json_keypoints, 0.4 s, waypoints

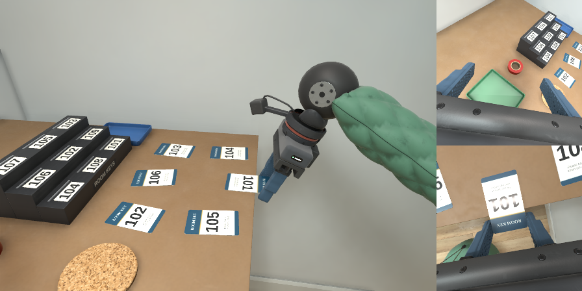R 632 -189 1, 33 21 -92, 54 -84 0, 54. L 745 320 211, 71 -34 -62, -46 -89 -4, 110. Camera 410 195 338, 58 -64 -50, -75 -67 -1
{"right": {"points": [593.3, -214.2, 111.7, 612.1, -157.6, 1.1, 652.5, -220.0, 1.1]}, "left": {"points": [659.7, 360.4, 285.4, 714.9, 262.2, 208.5, 774.4, 377.7, 213.5]}}

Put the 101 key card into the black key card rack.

{"right": {"points": [594.7, -212.3, 115.9, 614.6, -157.9, 5.1, 652.6, -217.2, 5.1]}, "left": {"points": [659.5, 360.1, 285.5, 714.8, 261.9, 208.5, 774.2, 377.4, 213.7]}}
